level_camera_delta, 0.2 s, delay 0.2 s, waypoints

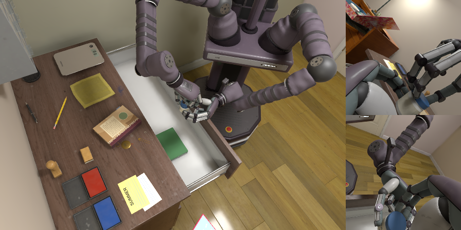R 104 839 605, -1 100 1, 99 1 -15, 32, tips 15 15 140, 24 62 140, 5 61 141, -9 37 58, -23 35 52. L 106 877 607, -100 1 -1, -1 0 100, 33, tips 16 -18 140, 21 -66 140, 7 -66 141, -9 -37 57, -23 -36 52. Camera 1171, 5 84 54, 100 -6 0

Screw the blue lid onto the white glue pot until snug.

R497500498499594500485t502532493i497483494m501483492r500500500l500500500 L500499502500480501485t504469491i499519493m500511496l500501500
